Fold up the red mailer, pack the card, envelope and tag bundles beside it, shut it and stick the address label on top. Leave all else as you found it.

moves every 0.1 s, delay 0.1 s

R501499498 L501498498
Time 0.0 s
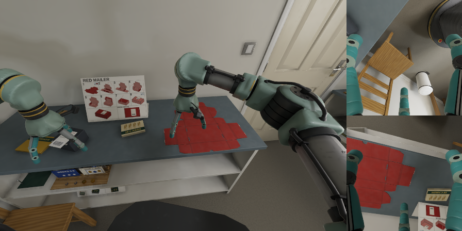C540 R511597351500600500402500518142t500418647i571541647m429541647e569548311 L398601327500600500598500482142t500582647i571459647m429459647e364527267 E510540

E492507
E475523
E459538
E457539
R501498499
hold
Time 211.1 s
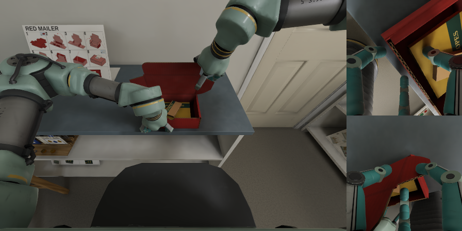C549 R527573355487585551549550428050t500467646i530514647m472517646e597508299 L483612334501592538501462592070t500543647i537479647m463479647e414546321 E500549

R499517473524503503500i498505500
R499516476522503503500e497503504
R499507489509502502500i498506500e497499502
R499496504494500500500
R500486518482499499500
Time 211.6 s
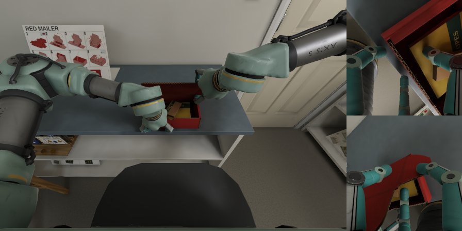C549 R526577349487572568546565440051t500467646i530516647m472517646e598508299 L483612334501592538501462592070t500543647i537479647m463479647e414546321 E500549

R500482524476498498500i497505499
R499482527474497498500
R499484528473496498500
R498486529474496499500i500502500
R498488529474496499500i500500501
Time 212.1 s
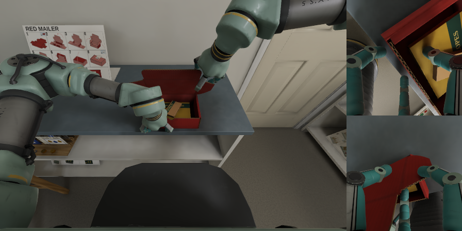C549 R527572358488589543550543425050t500467646i527520646m472517646e595506299 L483612334501592538501462592070t500543647i537479647m463479647e414547321 E500549

R498490530474495500500 Lt500493500
R499492529475495500500i501498500
R498495521482496500500i501497500
R499497512
R499498504
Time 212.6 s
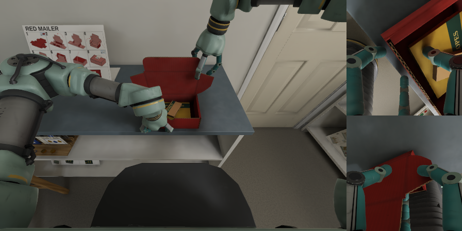C549 R526569367486598511554517418050t500467646i528517647m472517646e581509308 L484612334501592538501462592069t500543647i537479647m463479647e415546321 E500549

hold
R500499500500500500500m500499500
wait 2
L499500499t500492500i496502500m504502500
L498491499t500489500i496503500m505502500
L496479497t500493500i496503500m505503500
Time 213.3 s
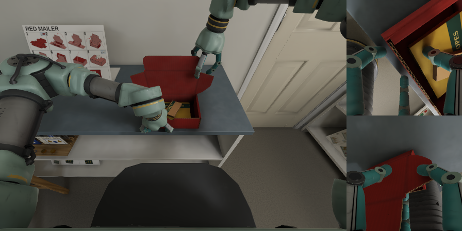C549 R526569368486598510555516418050t500467646i528517647m471517647e581509309 L483612334501593538501462593067t500543647i535479647m464480647e415546321 E500549

L493468495t500494500i496503500m505503500
L489458492498501500500t500496500i495502500m505503500
L485454491499502500500t500496499i497502499m503502499
L481456496499506500500t500491497i491505497m509505497
L477460504498510501500t500499500i499501500m501500500
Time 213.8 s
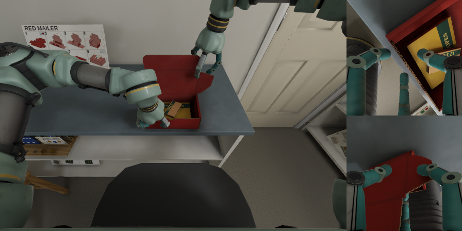C549 R526569367486598510555516418050t500467646i528517647m471516647e581509308 L481601332501594534502466594052t500534647i530483646m471483647e411539318 E500549

L473465515497515501500t500502501
L470469523496519502500
L468472528496522502500
L467474531496524502500m499500500
L466474532496525502500
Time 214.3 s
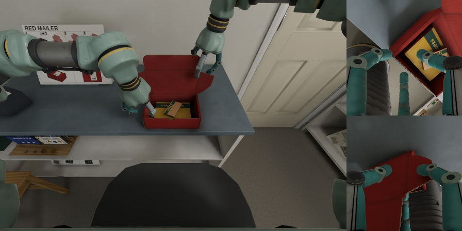C549 R526569367486598510555516418050t500467646i528517647m471516646e581509308 L470587338506595529523470593049t500533647i528484646m472483647e396531308 E500549

L466475532496525502500
L466474532497525503500
L467474532497525503500
L467474533497525503500
L467475533496526502500
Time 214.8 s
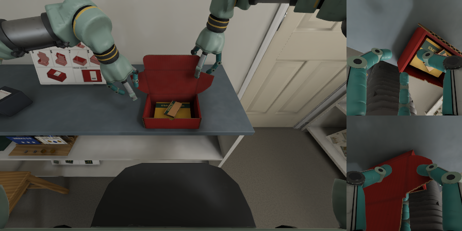C549 R526569367486598510555516418050t500467646i528517647m471516646e581509308 L457578351511597521553476581050t500533647i528484646m471484647e390527302 E500549

L467474533496526502500
L471476532496525502500
L489481530497520502500
L510489526498515502500
L532495520
